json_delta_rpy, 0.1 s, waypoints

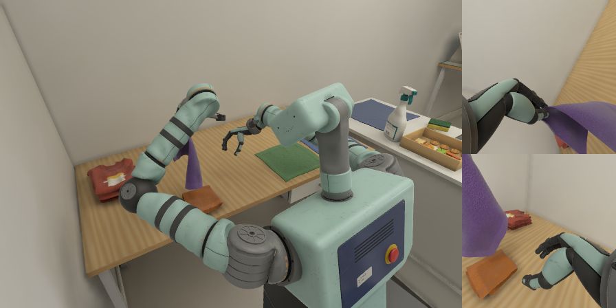R 590 -26 962, -13 56 -82, 97 24 0, 46, tips 13 10 104, 18 68 105, 3 69 105. L 594 159 1125, 36 27 -89, -93 19 -32, 0, tips 13 -31 105, 17 -43 106, 4 -40 106. Base. Camera -162 439 1523, 71 -44 -55, -55 -83 -4

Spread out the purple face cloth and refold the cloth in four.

{"right": {"position": {"x": 0.4, "y": 0.2, "z": -0.4}, "rotation": {"roll": -0.4, "pitch": -0.2, "yaw": 0.1}, "grip": 0.58, "thumb": {"thumb_x": 0.1, "thumb_y": -0.3, "thumb_z": 0.0}, "index": {"index_x": 0.0, "index_y": 0.2, "index_z": 0.0}, "middle": {"middle_x": 0.0, "middle_y": 0.2, "middle_z": 0.0}}, "left": {"position": {"x": 0.2, "y": 5.7, "z": 0.3}, "rotation": {"roll": 5.4, "pitch": 1.1, "yaw": 1.5}, "thumb": {"thumb_x": 4.4, "thumb_y": -35.2, "thumb_z": -20.0}, "index": {"index_x": -1.9, "index_y": 23.1, "index_z": -13.1}, "middle": {"middle_x": 1.0, "middle_y": 12.6, "middle_z": -8.1}}}
